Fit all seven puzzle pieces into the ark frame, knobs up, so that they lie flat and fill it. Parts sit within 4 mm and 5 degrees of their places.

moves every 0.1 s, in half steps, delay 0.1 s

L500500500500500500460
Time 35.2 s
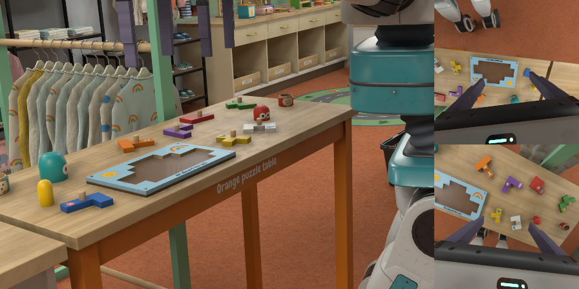C516 R497553640500600500539500592128e558500680 L465543555500600500460500408128e496487487

L496504498500498500460
L491512495500494500460
L476532486500482500500
L458558472500468500460
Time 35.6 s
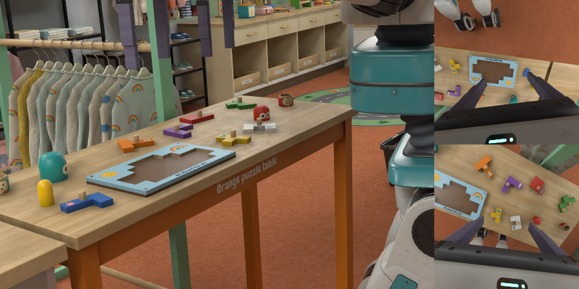C516 R497553640500600500539500592128e558500680 L463544554500600500463500407105e495487487

L439580461500456500460
L431594457500448500460
L427600455498446501460
L426602454500446503468e489536506
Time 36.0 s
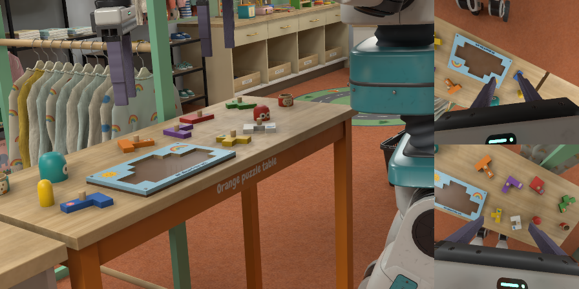C516 R497553640500600500539500592128e558500680 L450563545501600500497500400050e494495485

L426602454500446503500
L427600455501446502500
L436594463501452502500
L450584471500464503500
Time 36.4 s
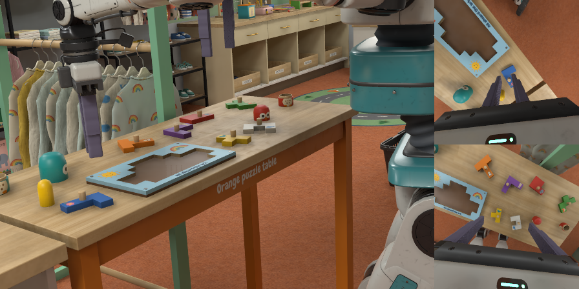C516 R497553640500600500539500592128e558500680 L434585535501600500537500407029e491504488

L468562482500478503500
L485534494500490503500
L496514501
hold
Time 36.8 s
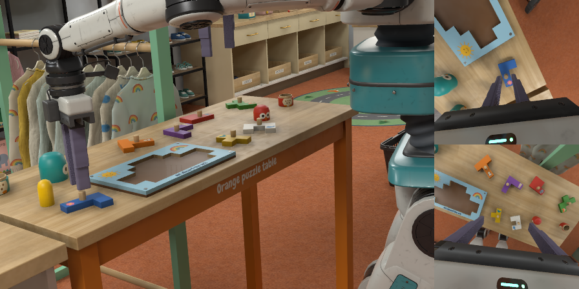C516 R496553640500600500539500592128e558500680 L429596532500600500550500414029e490511492

hold
hold
hold
L498510501
L500522503
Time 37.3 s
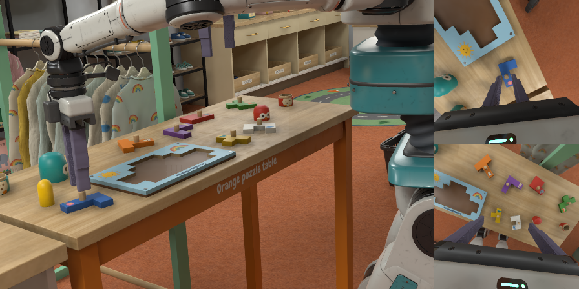C516 R497553640500600500539500592128e558500680 L429597532500600500550500413029e490511492

L501526502
L500520500
L500514500
hold
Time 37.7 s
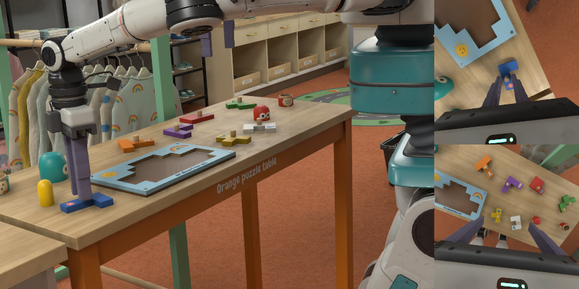C516 R497553640500600500539500592128e558500680 L429602532500600500550500413029e489513493

L500502500
L500500500500500500471
hold
hold
hold
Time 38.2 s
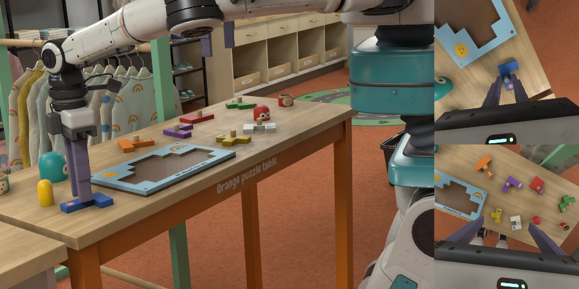C516 R497553640500600500539500592128e558500680 L429602533500600500550500413024e489514493

hold
hold
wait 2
L500486500
L501468502500498500500
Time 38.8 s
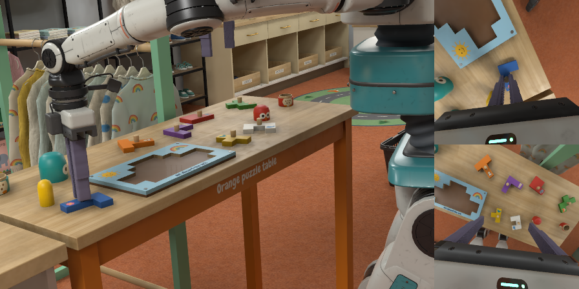C516 R497553640500600500539500592128e558500680 L429602533500600500550500413013e489514493

L505442504500486500500
L511428507500472500500
L519444515500448500500e506466488
L529474521502426499500e504474492
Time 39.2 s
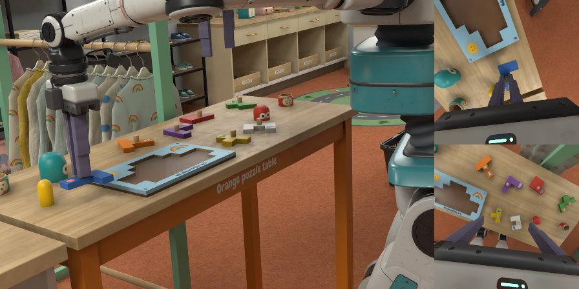C516 R497553640500600500539500592128e558500680 L431588534499600500568500427013e490507490

L532494525502416499500
L534498524500412500500
L534498524500410500500
L535500526502408499500
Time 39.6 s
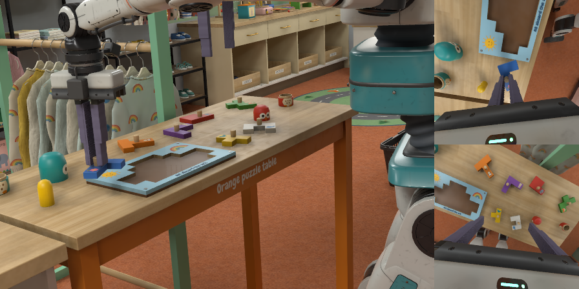C516 R497553640500600500539500592128e558500680 L437587539499600500597500475013e491504489

L535502526502408499500
L534500524500410500500e501484502
L532500525500410500500
L534500527500410500500
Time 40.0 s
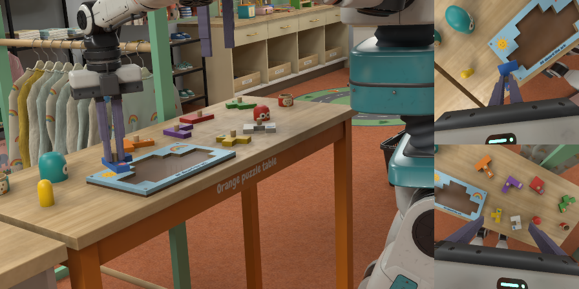C516 R497553640500600500539500592128e558500680 L445587544500600500591500541013e491502488

L535500526500408500500
L535498526500408500500
L535500526502410499500
L534500527502410499500
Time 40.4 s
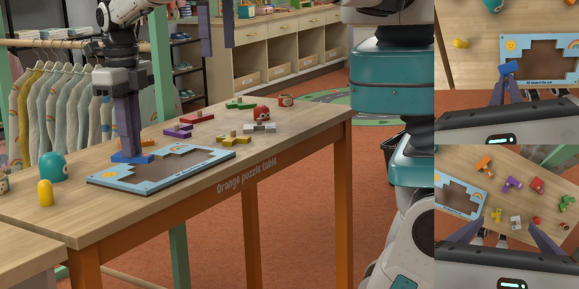C516 R497553640500600500539500592128e558500680 L453587550500600500544500590013e491500489

L532500525500408500500e501484507
L534500524500410500500
L534504524500412500500
L531510524500418500500
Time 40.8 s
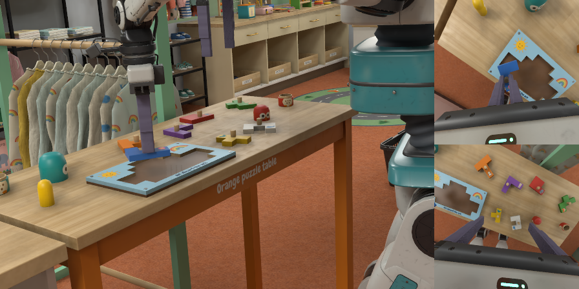C516 R497553640500600500539500592128e558500680 L460588556500600500478500598013e491498491

L525524519500432500500
L518536514500448500500
L512534509500468500500
L506524505502486499500
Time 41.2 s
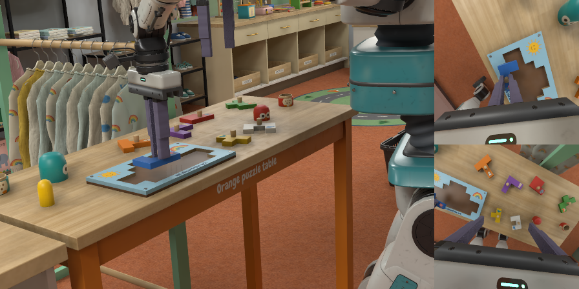C516 R497553640500600500539500592128e558500680 L465593559500600500437500578013e490499494

hold
L499502498500498500500
hold
L500500500
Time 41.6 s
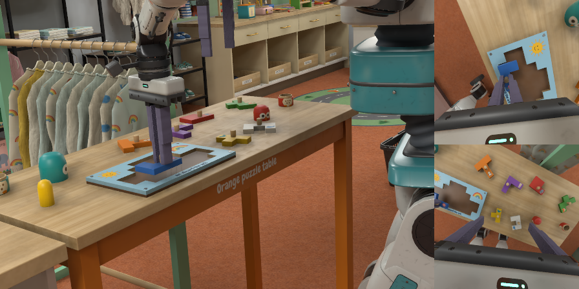C516 R497553640500600500539500592128e558500680 L465596560501600500434500575013e490500494

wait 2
L500506500
L500512500500498500500
L500516500e498502507
L500516500e498502507
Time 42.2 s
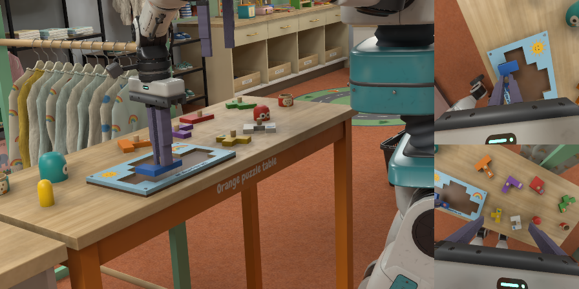C516 R497553640500600500539500592128e558500680 L465597560501600500434500575013e490501495

L500514500e498502507
L500514500e498506504
L500508500
L500504500
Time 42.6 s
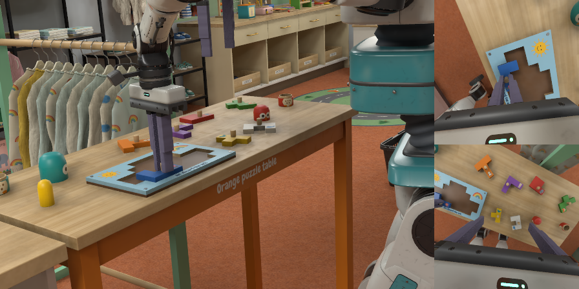C516 R497553640500600500539500592128e558500680 L466600560501600500433500574013e489501496

L500502500
hold
hold
L500500500500500500517
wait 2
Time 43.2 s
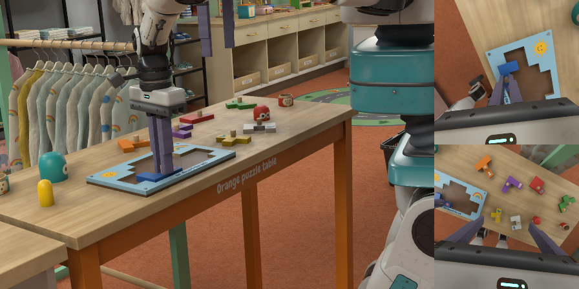C516 R497553640500600500539500592128e558500680 L465601560500600500433500574013e489502496

hold
hold
hold
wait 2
L500488500
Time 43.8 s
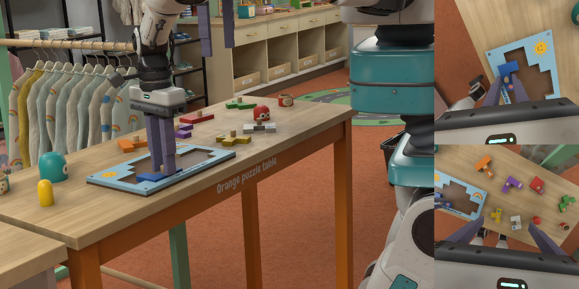C516 R497553640500600500539500592128e558500680 L465601560500600500433500574030e489502496

L502472499
L502442496
L505416486
L514402459
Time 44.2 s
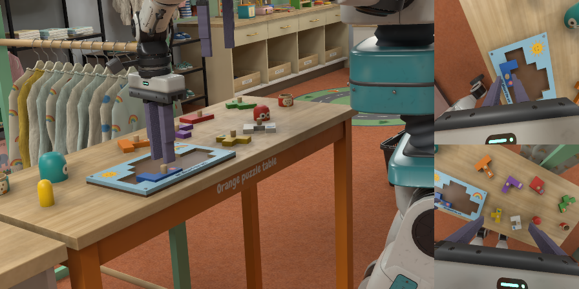C516 R496553640500600500539500592128e558500680 L466592559500600501433500574030e490499494

L522400427
L531406403
L535418389e569490390
L537448388e571510399
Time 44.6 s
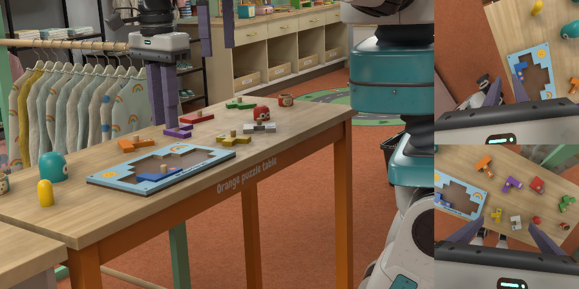C516 R497553640500600500539500592128e558500680 L471571542500600501433499575030e499492477

L536478396
L528496415
L519500437
L512502463
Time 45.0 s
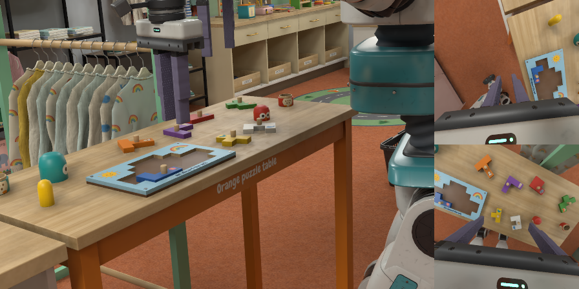C516 R497553640500600500539500592128e558500680 L477566522500600502433499575030e513497457

L507502482
hold
L500500497
hold
hold
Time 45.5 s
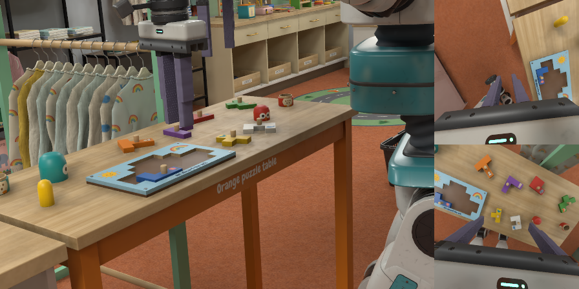C516 R497553640500600500539500592128e558500680 L479566518500600501433500575030e517500453

B500500501
B500500507
B499500518
B498500531
R500500497 L500500497 B497500544
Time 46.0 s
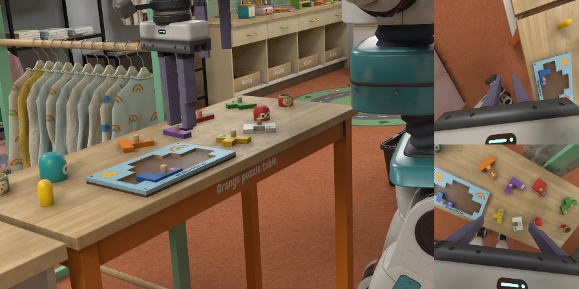C516 R494553636500600500536500593128e555500679 L481566514500600500431500572030e520500451

B497500554
R499500498 B497500563
R499500498 B496500569
L502500499 B496499573
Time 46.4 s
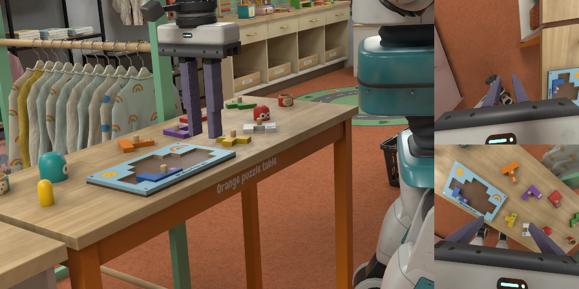C516 R485553616500600500520500598128e539500670 L493566493500600501419500559030e540500440

B496499575
B496500575
B496500571
B496500565
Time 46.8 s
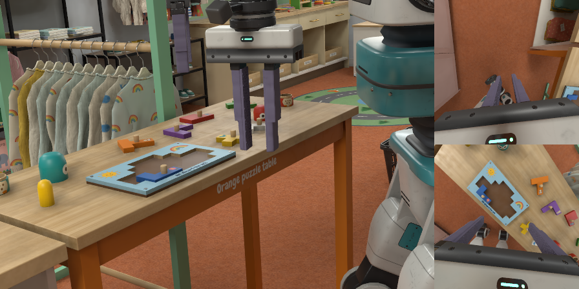C516 R478553588500600500497500600128e518500653 L513566471500600501408500539030e572501429

B497500558
B497500549
B498500538
L498500501 B499500525
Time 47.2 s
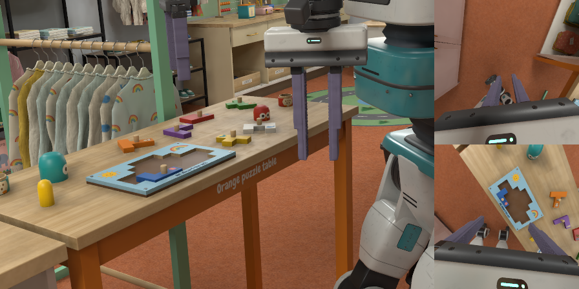C516 R477553567500600500480500598128e505500637 L532566457500600501403500523030e598501426

R500500503 B500500512
R498500504 L497500502
hold
hold
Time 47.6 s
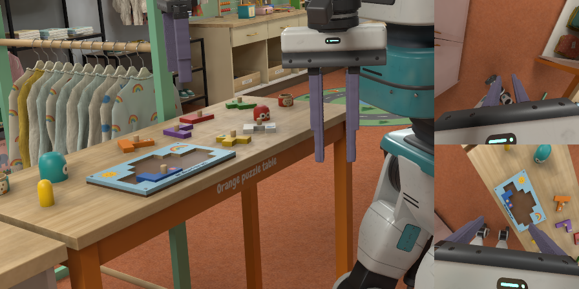C516 R477553563500600500477500597128e502500632 L535566455500600501402500520030e605500426

hold
R503504508500506500460
R509508521500516500460
R524520550500534500460
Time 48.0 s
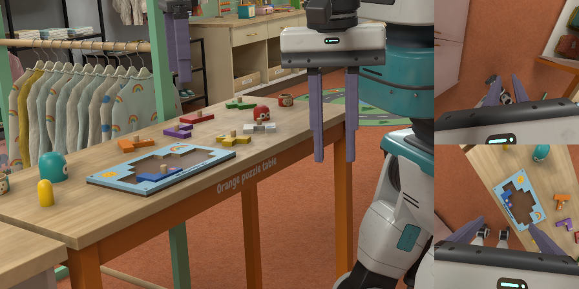C516 R478553565500600500482500598123e503500635 L535566455500600501402500520030e604500426

R537534577500554500460
R547544600500570500460
R552548609499580498460
R554550612500584497460
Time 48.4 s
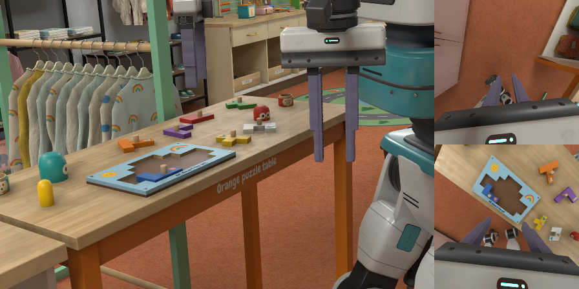C516 R486561582499600500524500597088e507504650 L535566455500600501402500520030e604500426

R555552614500584497460
R554552615502582499464
R554552615502582499500
R555550614502584499500
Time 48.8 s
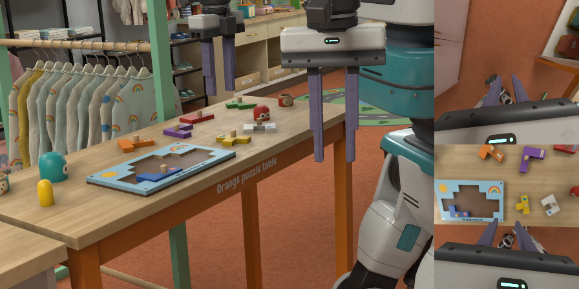C516 R498572607499600500576501565047e523510675 L535566455500600501402500520030e604500426

R554550612500584500500
R554550612499582498500
R553550614500582497500
R551550608502578499500
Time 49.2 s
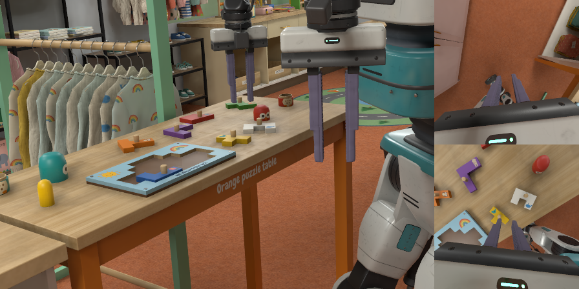C516 R510583632500600499600500507029e550512692 L535566455500600501402500520030e604500426

R546550598502570499500e617490523
R532544571500550500500e579496510
R519538541500530500500
R509524518
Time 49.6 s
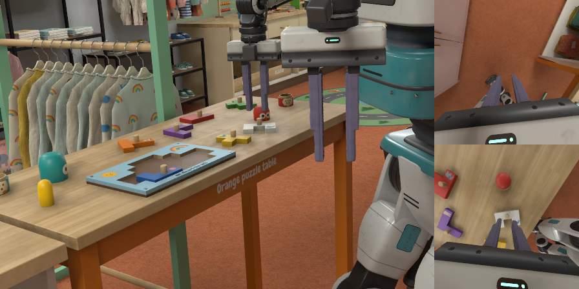C516 R519594650500600499593500462029e574510698 L535565455500600501402500520030e604501426

R502514506502504499500
hold
hold
hold
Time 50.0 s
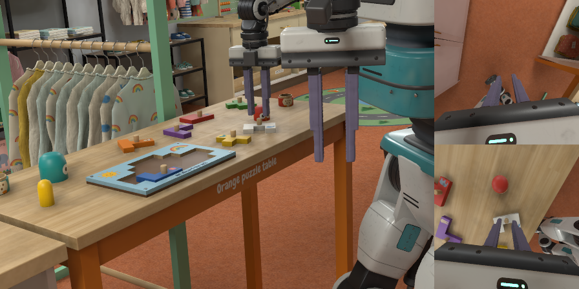C516 R519596651500600500591500459029e575510698 L535566455500600501402500520030e604500426

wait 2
R501512502
R501524502
R501526502
R500522500
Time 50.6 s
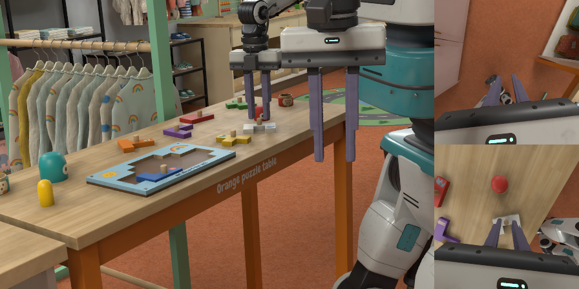C516 R520600651500600500591500459029e575510698 L535566455500600501402500520030e604500426

R500516500
R500508500
R500502500501500502500
hold
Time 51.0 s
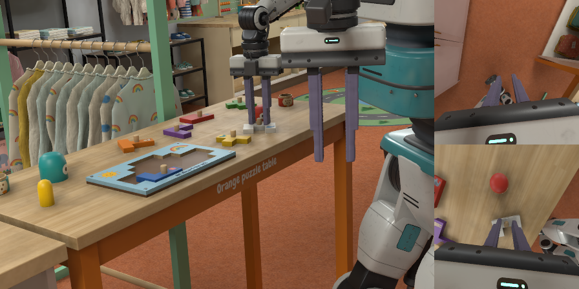C516 R520602651500600500591500459029e573510698 L535566455500600501402500520030e604500426

hold
R500500500500500500471
hold
hold
hold
